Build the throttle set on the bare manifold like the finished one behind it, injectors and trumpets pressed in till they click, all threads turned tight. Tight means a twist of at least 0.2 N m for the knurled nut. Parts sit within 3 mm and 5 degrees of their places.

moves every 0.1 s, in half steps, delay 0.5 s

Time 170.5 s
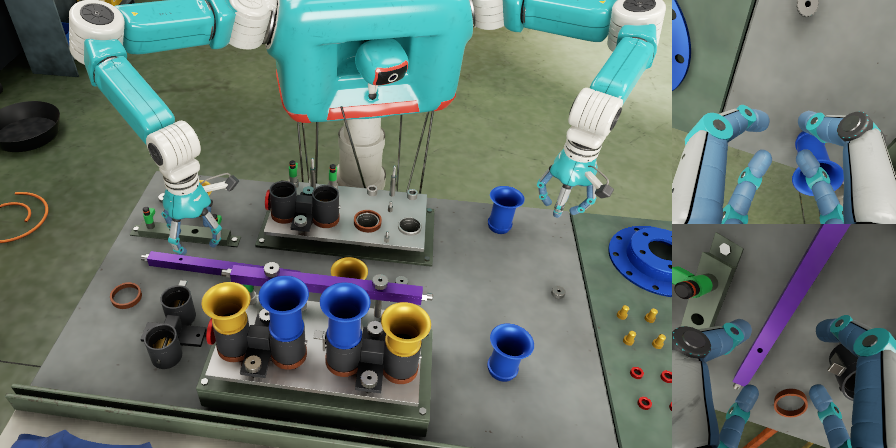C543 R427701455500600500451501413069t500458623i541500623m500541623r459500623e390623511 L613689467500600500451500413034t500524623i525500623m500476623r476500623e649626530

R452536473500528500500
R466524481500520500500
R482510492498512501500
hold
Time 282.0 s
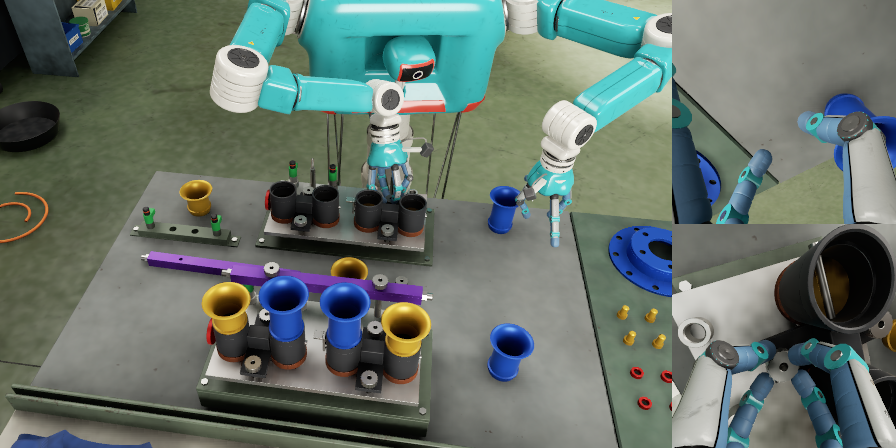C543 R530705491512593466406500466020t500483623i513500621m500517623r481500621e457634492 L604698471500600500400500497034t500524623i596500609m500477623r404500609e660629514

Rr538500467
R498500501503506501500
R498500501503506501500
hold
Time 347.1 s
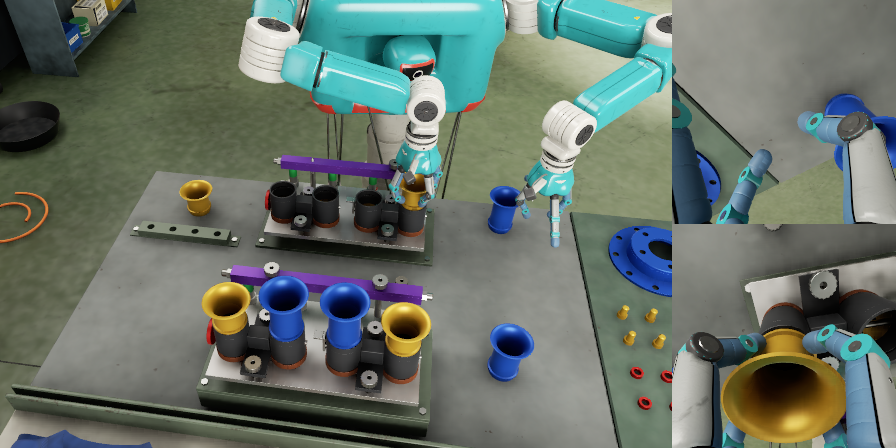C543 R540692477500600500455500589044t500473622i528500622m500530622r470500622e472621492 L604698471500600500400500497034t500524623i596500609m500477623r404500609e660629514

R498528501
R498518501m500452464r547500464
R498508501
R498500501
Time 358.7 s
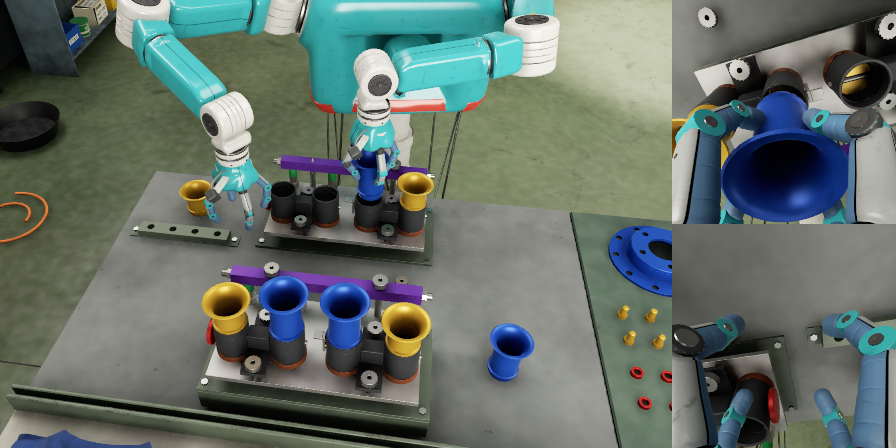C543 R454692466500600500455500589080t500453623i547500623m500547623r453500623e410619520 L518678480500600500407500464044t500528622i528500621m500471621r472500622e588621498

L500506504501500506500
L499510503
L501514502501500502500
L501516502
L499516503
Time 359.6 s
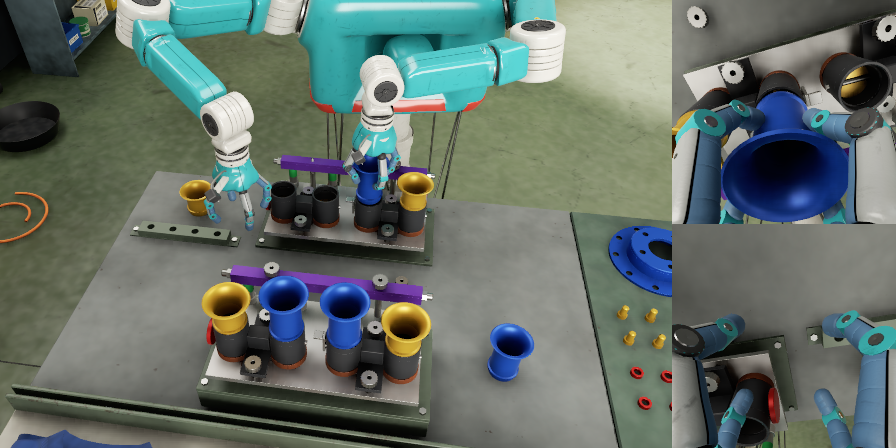C543 R454692466500600500455500589080t500453623i547500623m500547623r453500623e410619520 L518682480495600502407496464044t500528622i528500621m500471621r472500622e591624497

hold
hold
L499516503
L499508503
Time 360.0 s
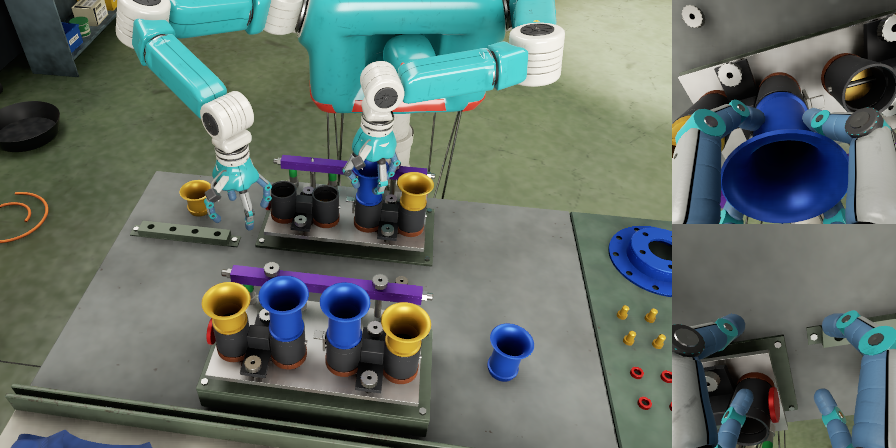C543 R454692466500600500455500589080t500453623i547500623m500547623r453500623e410619520 L518684480494600501407495463044t500528622i528500621m500471621r472500622e591625497

L499500503
L499494503
L499492503
hold
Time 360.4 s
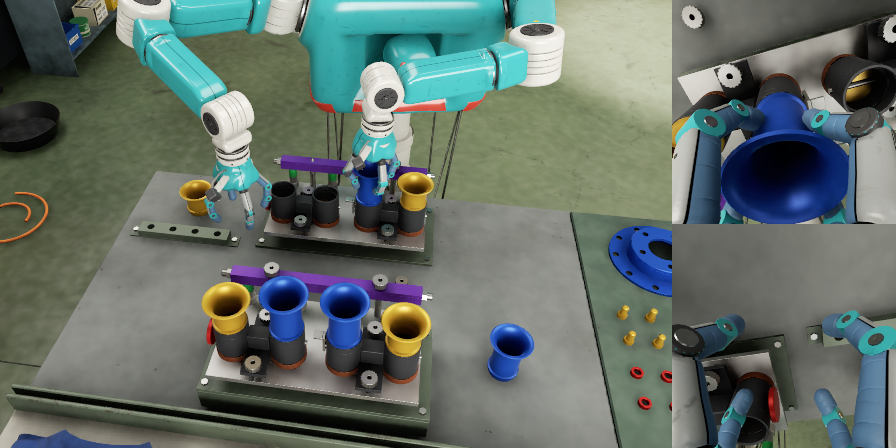C543 R454692466500600500455500589080t500453623i547500623m500547623r453500623e410619520 L518684480495600501407495463044t500528622i528500621m500471621r472500621e591625497

hold
Lt500481492i472500488m500527488r528500487
Lt500501500i499500500m500501500r501500500
Lt500501500i501500500m500499500r499500500
L499496503t500502500i502500500m500498500r498500500
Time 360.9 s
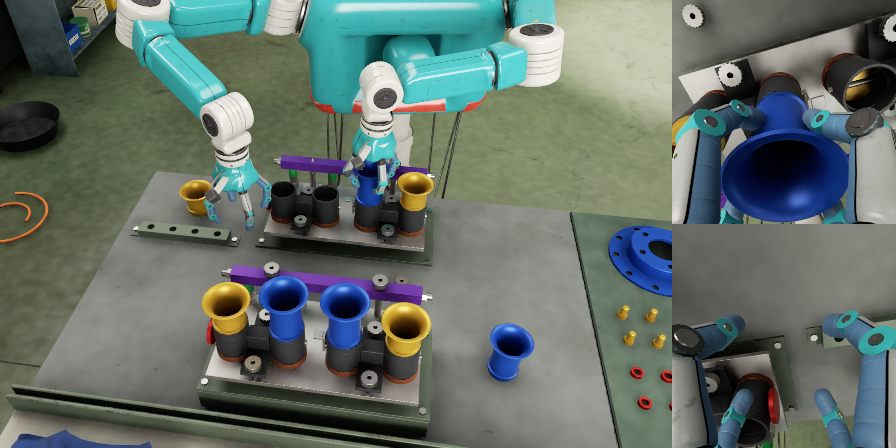C543 R454692466500600500455500589080t500453623i547500623m500547623r453500623e410619520 L518684480495600502407496463044t500528622i528500621m500471621r472500622e591625497

Lt500503500i502500500m500498500r498500500
Lt500508500i507500500m500493500r492500500
Lt500515501i516500501m500484501r485500501
L501498502i514500501m500487501
Lr491500500
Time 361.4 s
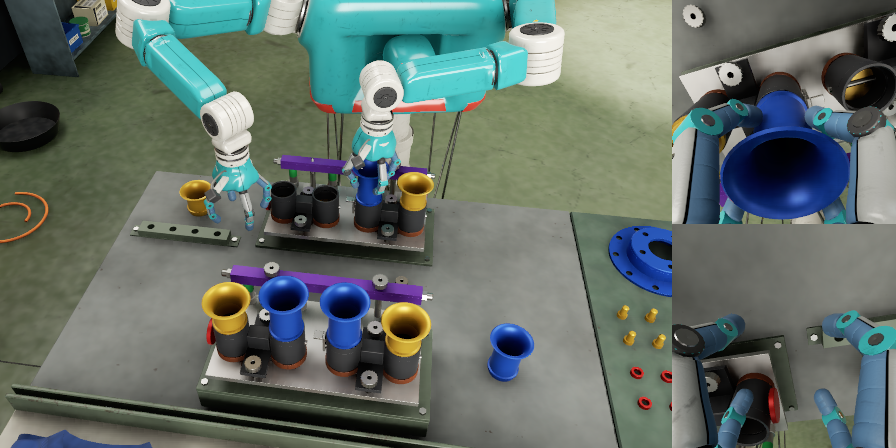C543 R454692466500600500455500589080t500453623i547500623m500547623r453500623e410619520 L518683480495600501407496464049t500531622i532500622m500468622r469500622e591624497

Lt500503500i503500500m500496500
Li501500500r498500500
hold
L501490502r499500500
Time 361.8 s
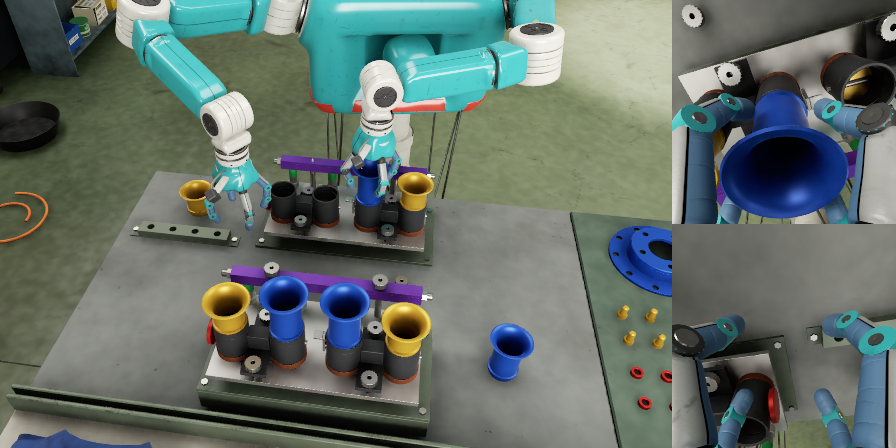C543 R454692466500600500455500589080t500453623i547500623m500547623r453500623e410619520 L518683480495600502407496464074t500544623i544500623m500457623r457500623e591624497

L501474502
L501454502
L501438502
L508432502
L523440503
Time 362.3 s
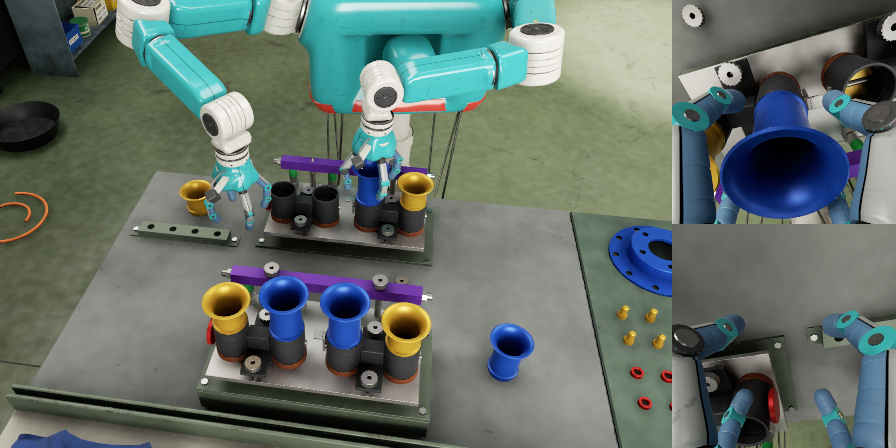C543 R454692466500600500455500589080t500453623i547500623m500547623r453500623e410619520 L518683480495600502407496464081t500547623i547500623m500453623r453500623e591624497

L543458503499500498500
L568478505
L582488506501500497500
L594492506500500496500
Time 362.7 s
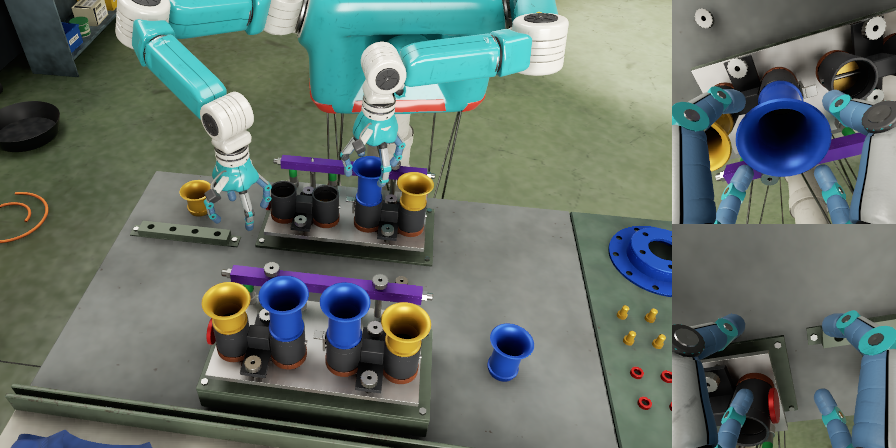C543 R454692466500600500455500589080t500453623i547500623m500547623r453500623e410619520 L519671480495600502407496464081t500547623i547500623m500453623r453500623e592618497

L598494505
L601496506498500497500
L596498506
L586500505501500497500
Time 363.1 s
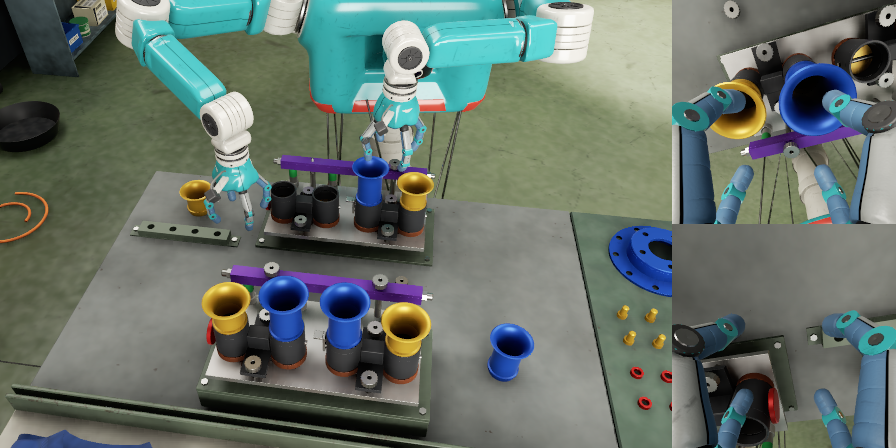C543 R454692466500600500455500589080t500453623i547500623m500547623r453500623e410619520 L532665481496600501407497464081t500547623i547500623m500453623r453500623e605614497

L570504505501500497500
L554504506
L534502503
hold
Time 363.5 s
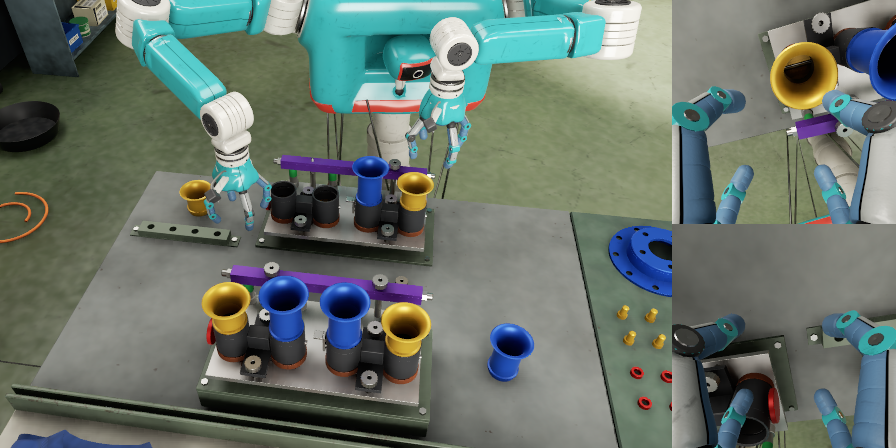C543 R454692466500600500455500589080t500453623i547500623m500547623r453500623e410619520 L554665482498600500407498464081t500547623i547500623m500453623r453500623e625613499

hold
hold
hold
hold
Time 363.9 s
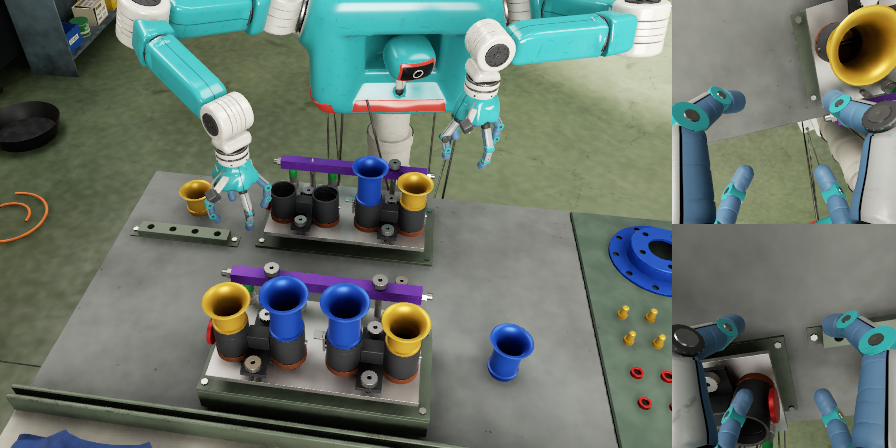C543 R454692466500600500455500589080t500453623i547500623m500547623r453500623e410619520 L566666482499600500407499463081t500547623i547500623m500453623r453500623e636614502

hold
hold
B500500497
L499498503 B500500489
B499500476
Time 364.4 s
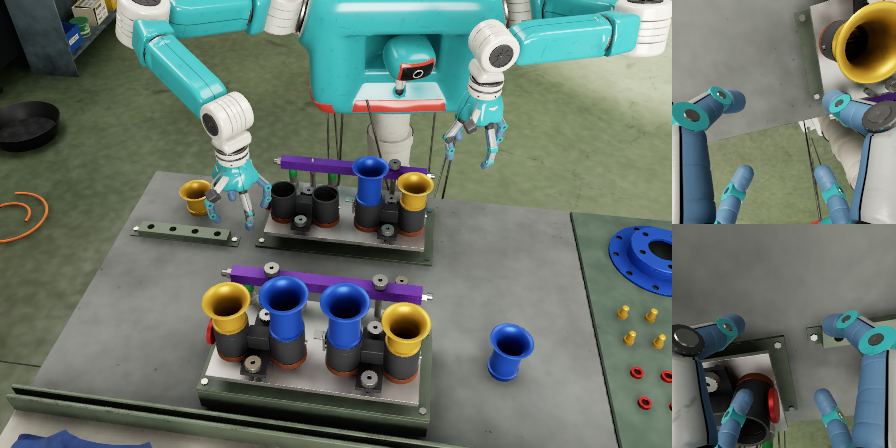C543 R454692466500600500455500589080t500453623i547500623m500547623r453500623e410619520 L566666482499600500407499464081t500547623i547500623m500453623r453500623e636614502

R498498504 L498498504 B498499463
R497496506 L498496504499502498500 B498498453
Le496492500 B498497444
B498495436
R498500501 L499498498 B498493429
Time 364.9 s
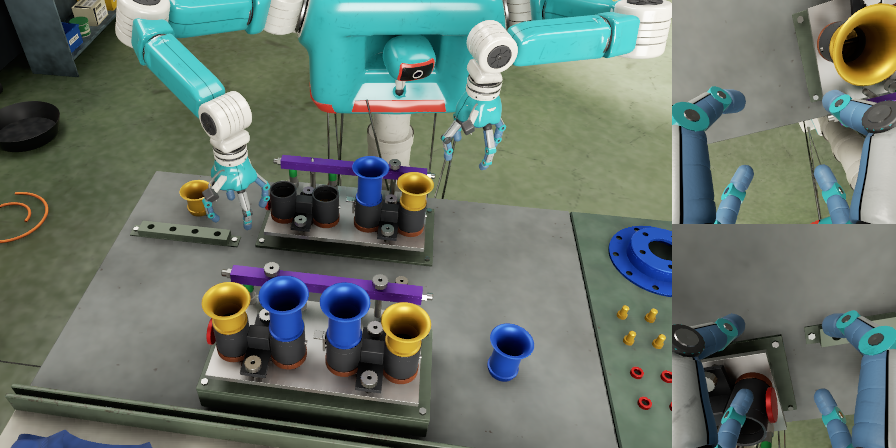C543 R451692469500600500458500591080t500453623i547500623m500547623r453500623e409619524 L564666481499600500406499466081t500547623i547500623m500453623r453500623e634614499

B497491427
L500498500 B497488425
R500496500 B497486424
L498498501 B497483425
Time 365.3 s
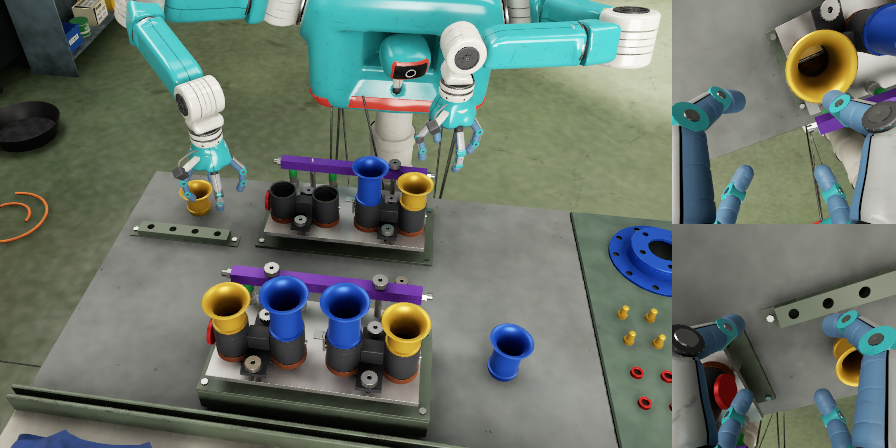C543 R436692485500600500473500596080t500453623i547500623m500547623r453500623e403618547 L549666479500600500401500483081t500547623i547500623m500453623r453500623e621613486

B498481428
B499478434
B500476443
B502474449
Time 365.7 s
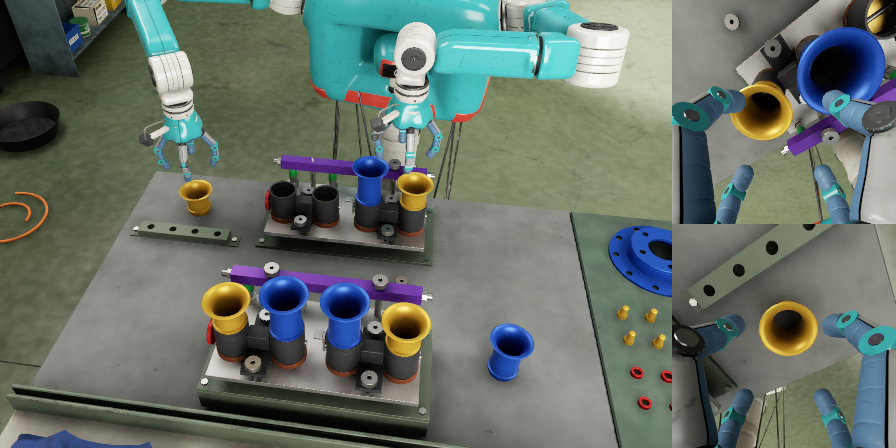C543 R419692511500600500495500600080t500453623i547500623m500547623r453500623e401618577 L528666480500600500400500505081t500547623i547500623m500453623r453500623e601613470

B503472461
R499500498 B503470480
L503498498 B503469493
R503494501500500500500
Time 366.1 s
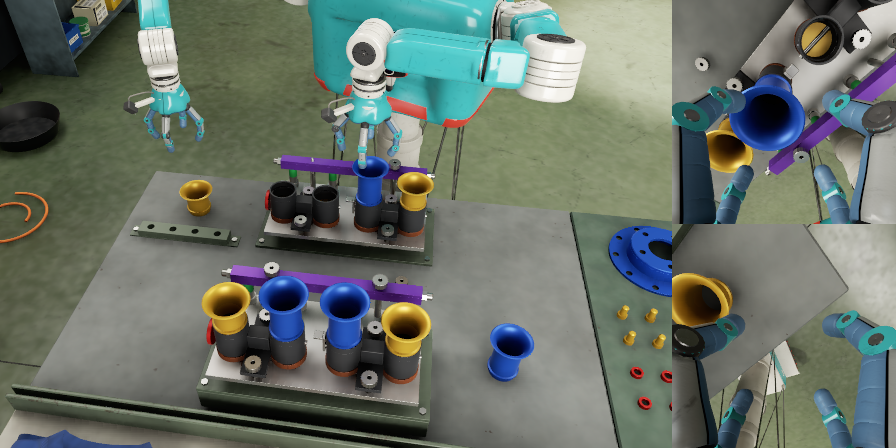C543 R410692535500600500513500599080t500453623i547500623m500547623r453500623e405619604 L512666484500600500403500523081t500547623i547500623m500453623r453500623e581613462

hold
R500498500 L501498502
hold
L503498501500498500500
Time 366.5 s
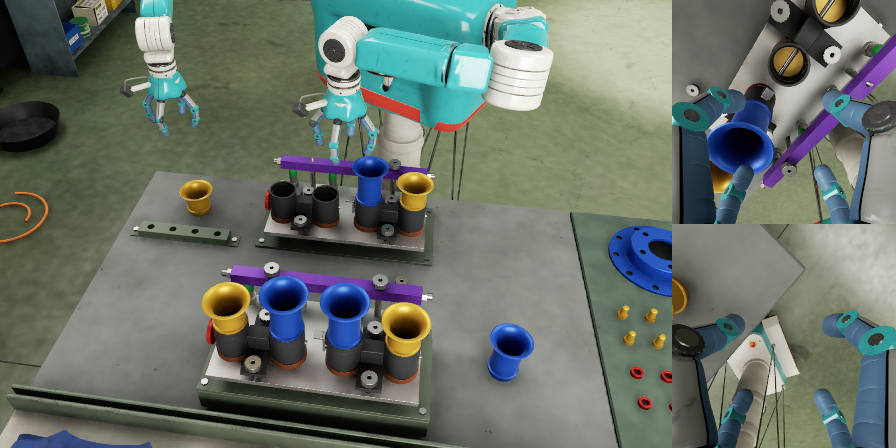C543 R407692545500600500522500598080t500453623i547500623m500547623r453500623e408619614 L504666486500600500405500531081t500547623i547500623m500453623r453500623e571613458

hold
hold
hold
L512496489500504500500t500493500i493500500m500507500r507500500 B500500500
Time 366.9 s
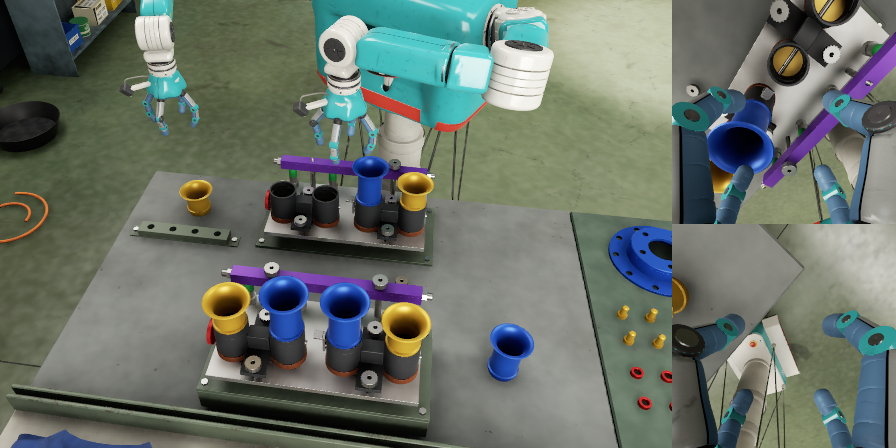C543 R407692544500600500522500598080t500453623i547500623m500547623r453500623e408619614 L504666486500600500405500531081t500547623i547500623m500453623r453500623e571613458

L523494473500506500500t500488500i488500500m500512500r512500500
L536492458500510500500t500488500i488500500m500512500r512500500
L545494439500514500500t500488500i488500500m500512500r512500500
R500498496 L554500422500516500500t500488500i488500500m500512500r512500500
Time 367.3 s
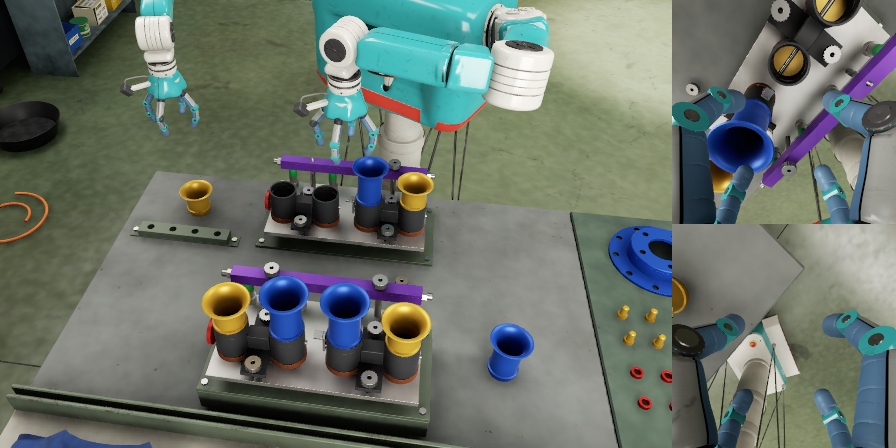C543 R407692545500600500522500598080t500453623i547500623m500547623r453500623e408619614 L504666486500600500405500530081t500547623i547500623m500453623r453500623e571613458

L560504421500518500500t500495500i489500500m500511500r511500500
L559512426500518500500t500495500i495500500m500505500r505500500
R503496505 L550526431500518500500t500497500i496500500m500504500r504500500
R499498503 L539548443500518500500t500492497i490500496m500509497r510500496
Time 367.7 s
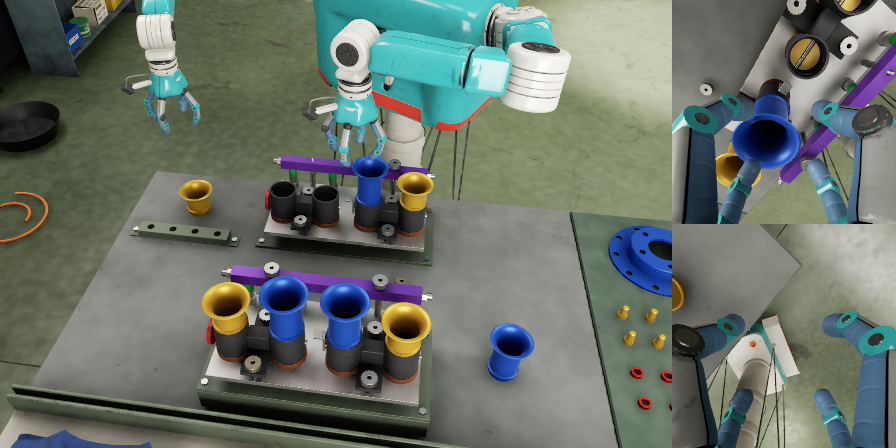C543 R407692545500600500522500598080t500453623i547500623m500547623r453500623e408619615 L512666477500600500407500538055t500533623i535500623m500465623r465500623e581614456

L531570459500516500500t500498500i498500500m500502500r502500500
R501498502 L527584471500516500500e523536496
L523592475500518500500e514536496
L519596477498520501500
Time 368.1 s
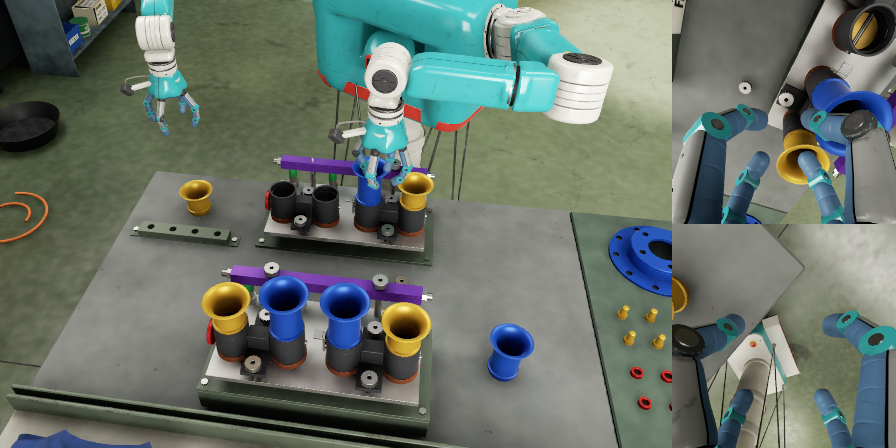C543 R407692545500600500522500598080t500453623i547500623m500547623r453500623e408619614 L524669460500600500413500550038t500525623i526500623m500474623r474500623e596618453

L517594478498520501500
L517590481500518500500
L514582485500514500500
L509564492500510500500
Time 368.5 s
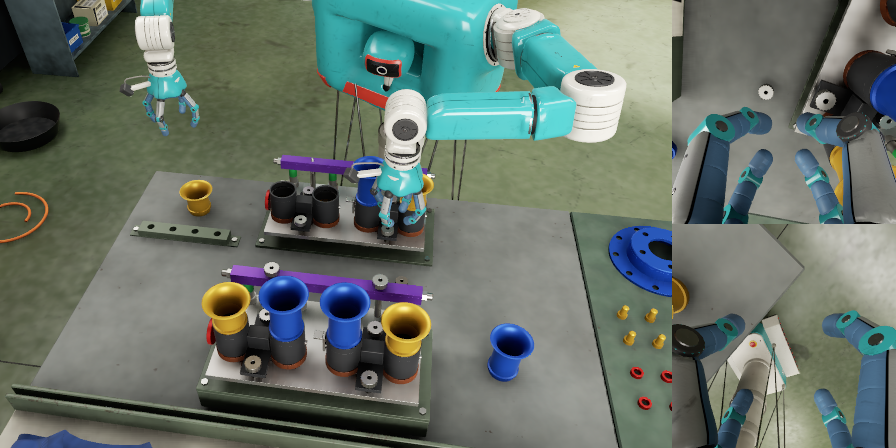C543 R407692545500600500522500598080t500453623i547500623m500547623r453500623e408618614 L530688452500600500420500561033t500523623i523500623m500477623r477500623e602625453

L505544497
L500520500
hold
L501498502
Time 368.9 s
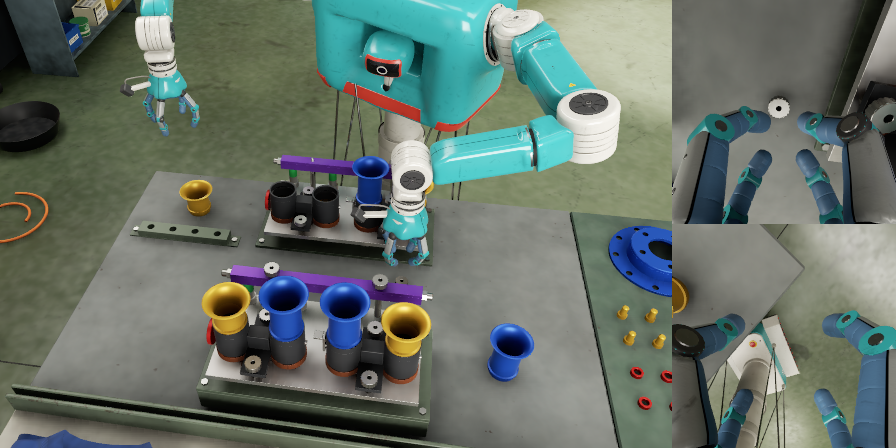C543 R407692545500600500522500598080t500453623i547500623m500547623r453500623e407619614 L533708447500600500429500571034t500523623i523500623m500476623r477500623e603635452

hold
hold
L501506502
L501516502499500503500
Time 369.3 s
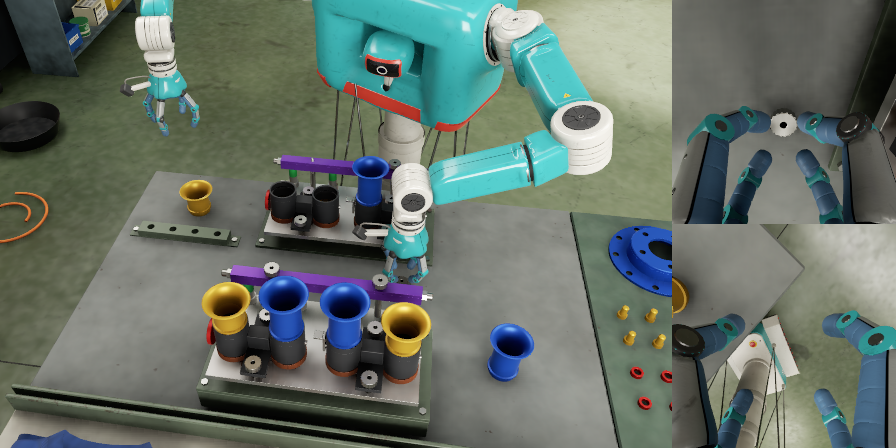C543 R407692545500600500522500598080t500453623i547500623m500547623r453500623e407619614 L533714447500600500431500572034t500523623i523500623m500476623r477500623e602639452

L503522501
L503524501
L500520500
L500514500
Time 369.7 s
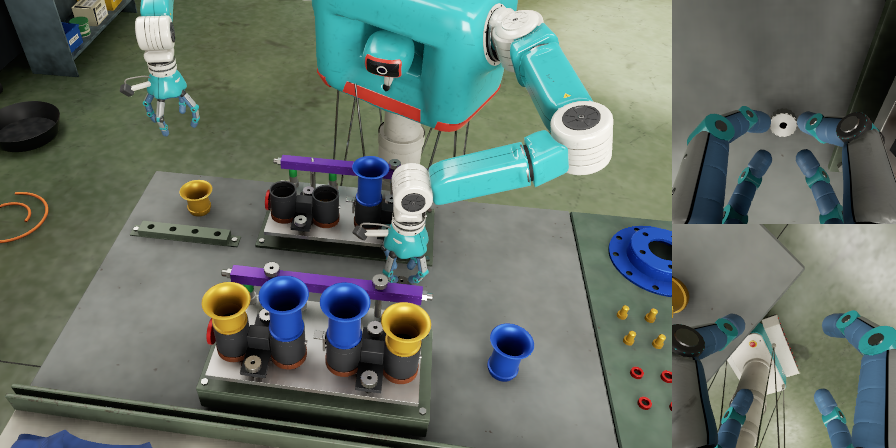C543 R407692545500600500522500598080t500453623i547500623m500547623r453500623e407618614 L533715447500600500431500572034t500523623i523500623m500476623r477500623e602639452

L501506502
hold
hold
Lt500495500i495500500m500504500r505500500
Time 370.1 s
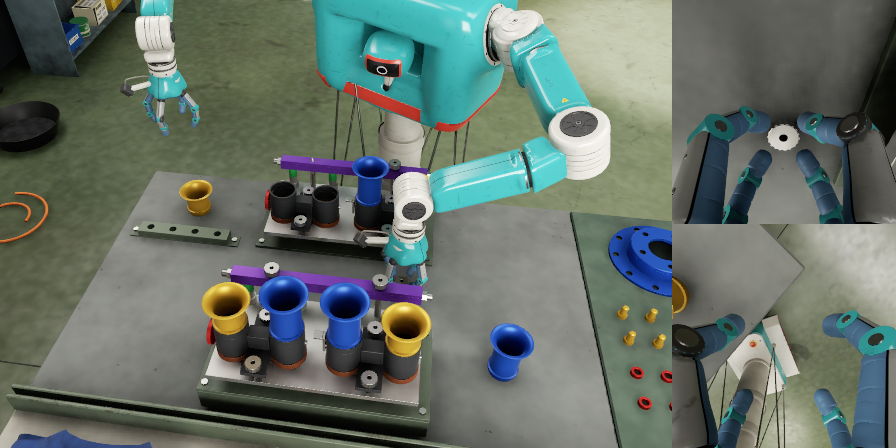C543 R407692545500600500522500598080t500453623i547500623m500547623r453500623e407619614 L533721446499600500431500572034t500523623i523500623m500476623r477500623e602642452

hold
Lt500495500i495500500m500504500r506500500
Lt500495500i494500500m500505500r506500500
hold
